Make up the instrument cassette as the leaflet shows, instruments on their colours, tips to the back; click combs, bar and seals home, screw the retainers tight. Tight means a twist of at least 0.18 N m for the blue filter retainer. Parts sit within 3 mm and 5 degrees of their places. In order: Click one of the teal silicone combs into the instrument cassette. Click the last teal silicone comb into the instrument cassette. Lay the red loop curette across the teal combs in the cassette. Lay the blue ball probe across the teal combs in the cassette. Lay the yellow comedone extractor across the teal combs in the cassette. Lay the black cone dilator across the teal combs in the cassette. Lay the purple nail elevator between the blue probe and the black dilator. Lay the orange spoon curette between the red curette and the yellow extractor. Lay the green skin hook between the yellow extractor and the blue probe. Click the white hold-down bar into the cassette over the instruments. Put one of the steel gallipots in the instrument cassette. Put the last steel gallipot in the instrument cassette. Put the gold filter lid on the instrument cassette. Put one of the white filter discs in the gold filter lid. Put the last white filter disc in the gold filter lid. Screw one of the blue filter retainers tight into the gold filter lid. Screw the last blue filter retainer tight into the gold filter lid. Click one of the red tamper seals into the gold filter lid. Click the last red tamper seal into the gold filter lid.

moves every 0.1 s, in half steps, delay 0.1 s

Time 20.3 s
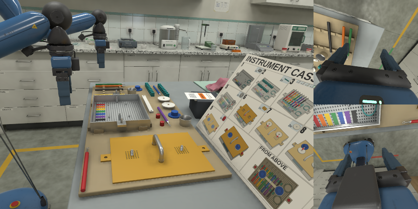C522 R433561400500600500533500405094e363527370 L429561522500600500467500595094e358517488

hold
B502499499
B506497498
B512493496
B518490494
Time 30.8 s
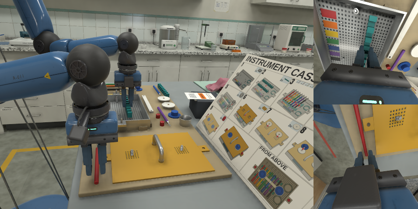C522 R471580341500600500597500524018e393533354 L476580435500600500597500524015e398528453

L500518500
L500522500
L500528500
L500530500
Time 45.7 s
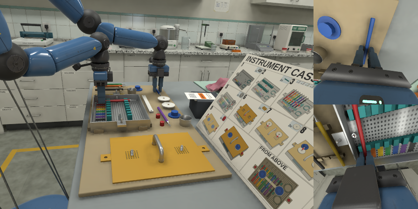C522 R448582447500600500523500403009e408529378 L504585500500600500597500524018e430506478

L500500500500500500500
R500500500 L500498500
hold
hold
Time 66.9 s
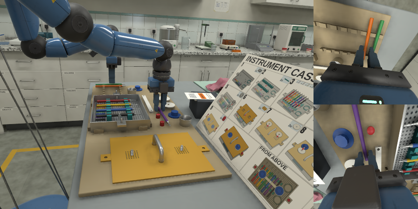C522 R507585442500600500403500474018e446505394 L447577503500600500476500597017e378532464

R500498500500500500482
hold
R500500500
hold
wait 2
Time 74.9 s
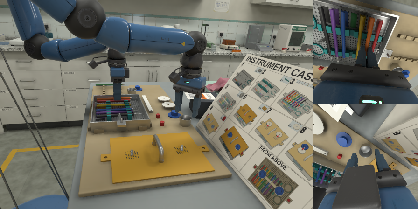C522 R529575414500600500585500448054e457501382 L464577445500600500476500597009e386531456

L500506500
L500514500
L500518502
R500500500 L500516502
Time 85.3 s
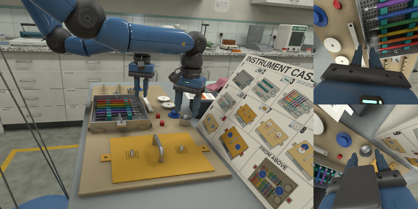C522 R529575414500600500585500448054e457501382 L488574451500600500401500512024e408524456

L521502517500466500500
L519502517500468500500
L515504515500472500500
L513506511500478498500
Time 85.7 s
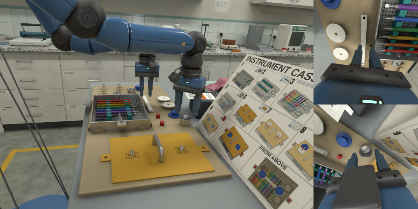C522 R529575414500600500585500448054e457501382 L492575455499600500401500486024e413522457

L510508507500486498500
L504506504500492500500
hold
hold
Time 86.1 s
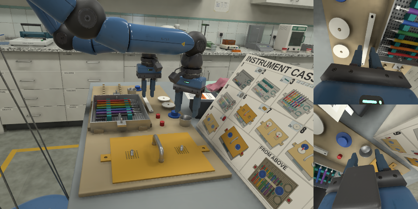C522 R529575414500600500585500448054e457501382 L494576457500600500403500476024e414521458

hold
L500524500
L498546500
L498542500
L500526500
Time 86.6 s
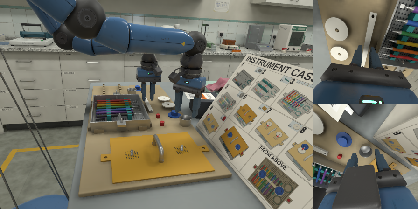C522 R529575414500600500585500448054e457501382 L494581457500600500403500477024e414521458

L500512500
hold
hold
L498498500500500500476
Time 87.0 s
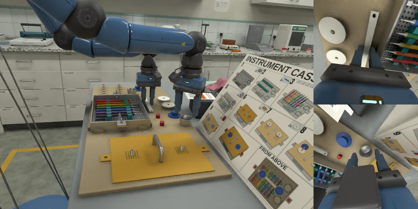C522 R529575414500600500585500448054e457501382 L494585457500600500403500477024e414521458

hold
L500500500
hold
hold
hold
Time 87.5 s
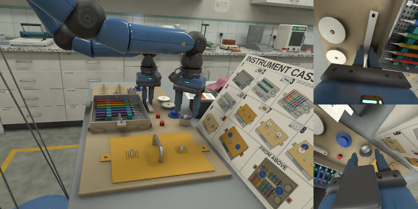C522 R529575414500600500585500448054e457501382 L494585457500600500403500477015e414521458

L500496500
L500486500
L500472500
L498468500
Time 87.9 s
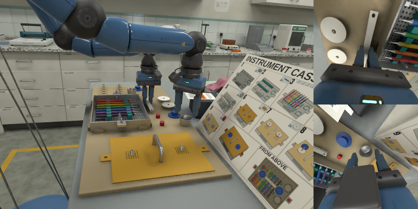C522 R529575414500600500585500448054e457501382 L494583457500600500403500477015e414521458

L496466498
L483466487
L466466472
L443476452
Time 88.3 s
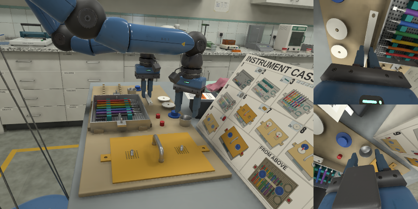C522 R530575414500600500585500448054e457501382 L492576455500600500403500477015e413522458

L428484437
L422490433
L426494437
L439502448
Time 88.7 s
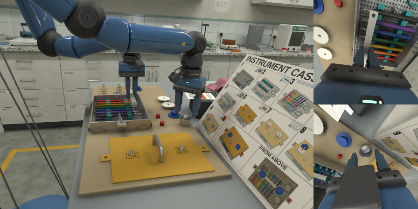C522 R529575414500600500585500448054e457501382 L476572442501600500403501477015e400527454

L452510459
L470512472
L483512485
hold
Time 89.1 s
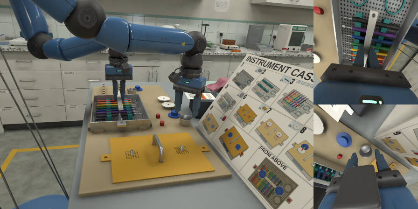C522 R529575414500600500585500448054e457501382 L467574434500600500403500477015e392530453

hold
hold
R498512500 L500504498
R498524500 L500508498
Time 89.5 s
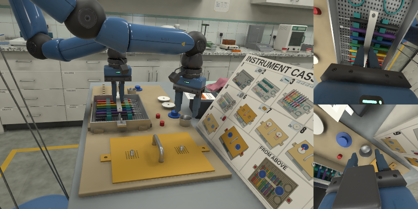C522 R529575414500600500585500448054e457501382 L467575434500600500403500477015e391530453

R500530500 L500510500
R500528500 L500512500
R500516500 L500514500
L498516500
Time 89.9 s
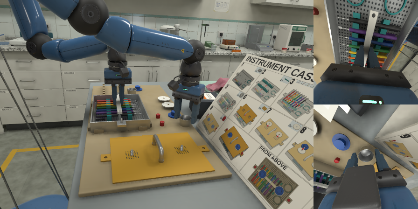C522 R529581414500600500585500448054e459499383 L467577433500600500403500477015e390530453

R500500500 L498518500
L500516500
L500520500
L500526500
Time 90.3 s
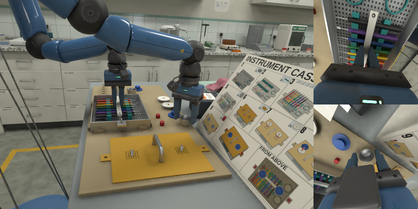C522 R529581414501600500585500448054e459499383 L467579433500600500403500476015e390530453

L500526500
L498524500
L498514500
L498504500
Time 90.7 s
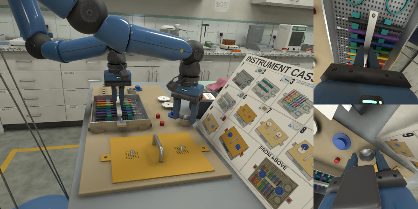C522 R529581414501600500585499448054e459499383 L467579434500600500403500476015e390530453

L498498500
L498492500
L500490498
hold
hold
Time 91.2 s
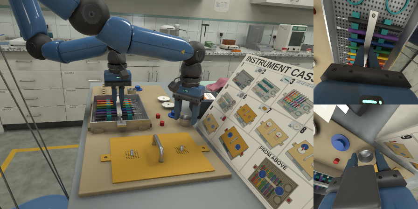C522 R529582414500600500585500448054e459499383 L467579434500600500403500476015e390531453

hold
R498498500500500500460 L500492500500500500510
R498498500500500500460 L500492500500500500509
R498500500500500500460
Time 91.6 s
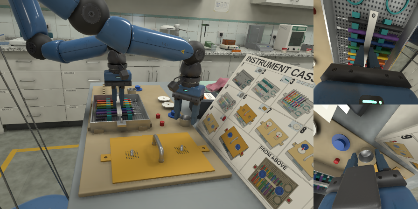C522 R529582414500600500585500448052e459499383 L467579434500600501403500476015e390530453

R500500500500500500460
R500498500500500500490 L496498500
R500492500500500500490 L498494500
R498484500500500500490 L500488504500500500529
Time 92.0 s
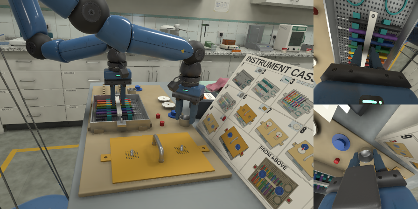C522 R529581414500600500585500448042e459498383 L467577433500600500403500476025e390530453

R484470497500494500500 L502486524
R464460494500488500500 L503486546
R438462490500480500500 L506484565
R419468489500474502500 L509482577
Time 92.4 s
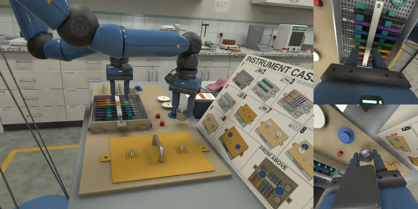C522 R524574413501600500588499453042e453506381 L468574440500600500403500476047e390530454

R407480486500470502500 L511480583
R399488484500466502500 L511480585500500500500
R399496484500464502500 L513490587
R403500486498466502500 L513502587
